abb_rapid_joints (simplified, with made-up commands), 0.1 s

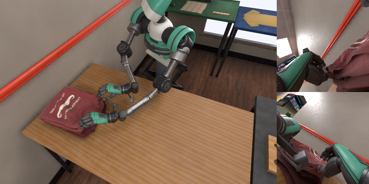R joints 74 -18 -92 50 -20 -99 102, 631 96 906, 70 -37 -61, 53 -31 79, 24, tips 15 27 124, 21 66 125, 4 66 125, -12 67 122, -27 69 110. L joints 55 13 -11 44 124 -26 -113, 807 204 903, 82 -27 -50, -43 29 -86, 24, tips 15 -27 124, 21 -66 126, 4 -66 125, -12 -67 122, -27 -69 109. Torso joints 213. Base. Camera 871 821 1746, -40 -54 -74, -79 62 -3
T_ROB_R: MoveAbsJ [74.0,-17.7,-91.8,50.3,-20.3,-99.2,101.8], v10, fine, tool0;
T_ROB_R: g_MoveTo 24.4;
T_ROB_R: Set_thumb [14.7,26.8,124.3];
T_ROB_R: Set_index [21.1,66.1,125.3];
T_ROB_R: Set_middle [4.0,66.3,125.1];
T_ROB_R: Set_ring [-12.4,66.9,121.6];
T_ROB_R: Set_little [-27.2,68.6,109.6];
T_ROB_L: MoveAbsJ [54.8,12.8,-10.7,44.3,124.3,-25.8,-113.5], v10, fine, tool0;
T_ROB_L: g_MoveTo 23.9;
T_ROB_L: Set_thumb [15.3,-27.4,124.4];
T_ROB_L: Set_index [21.0,-66.3,125.5];
T_ROB_L: Set_middle [4.3,-66.4,125.0];
T_ROB_L: Set_ring [-12.4,-67.0,121.7];
T_ROB_L: Set_little [-27.2,-68.8,109.3];
Set_torso [213.4];
Set_base [0.0,0.0,0.0];

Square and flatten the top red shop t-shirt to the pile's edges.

T_ROB_R: MoveAbsJ [73.9,-18.7,-91.7,49.7,-20.4,-99.6,101.7], v40, fine, tool0;
T_ROB_R: g_MoveTo 24.6;
T_ROB_R: Set_thumb [14.7,26.9,124.3];
T_ROB_R: Set_index [21.1,66.7,126.0];
T_ROB_R: Set_ring [-12.3,66.6,121.6];
T_ROB_R: Set_little [-27.1,68.8,109.7];
T_ROB_L: MoveAbsJ [54.0,14.3,-11.7,46.1,123.8,-25.3,-110.8], v80, fine, tool0;
T_ROB_L: Set_thumb [15.3,-26.7,123.9];
T_ROB_L: Set_index [21.1,-66.5,125.6];
T_ROB_L: Set_middle [4.3,-66.5,125.0];
T_ROB_L: Set_ring [-12.4,-66.1,121.7];
T_ROB_L: Set_little [-27.1,-69.0,109.4];
